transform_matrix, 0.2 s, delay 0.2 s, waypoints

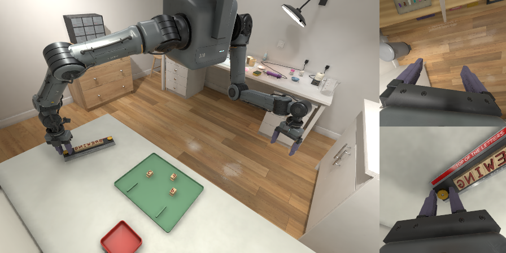R -214 -664 837, 0 0 -100, 56 83 -1, 32. L 520 125 977, 8 -12 -99, -98 19 -10, 94. Base. Camera 643 -690 1580, -53 57 -63, 67 73 10
right matrix: -0.831 0.556 -0.005 -0.214 0.556 0.831 -0.003 -0.664 0.002 -0.005 -1.000 0.837; gripper: 0.032
left matrix: -0.204 -0.976 0.076 0.520 -0.974 0.195 -0.118 0.125 0.100 -0.098 -0.990 0.977; gripper: 0.094
base: 0.000 0.000 0.000

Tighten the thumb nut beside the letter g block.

right matrix: -0.998 0.063 -0.003 -0.214 0.063 0.998 -0.005 -0.665 0.003 -0.005 -1.000 0.837
base: 0.000 0.000 0.001
